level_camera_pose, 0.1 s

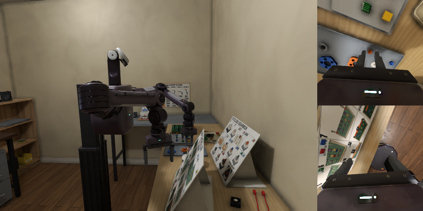R -9 381 811, 0 100 0, -95 0 -30, 110. L 215 512 1371, 0 100 0, 99 0 15, 27. Base. Camera 545, 0 15 99, 100 3 0
R498595453500600500405500470110 L554628593500600500599500515027 B500500500

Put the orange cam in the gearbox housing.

L554632593500600500599500515000
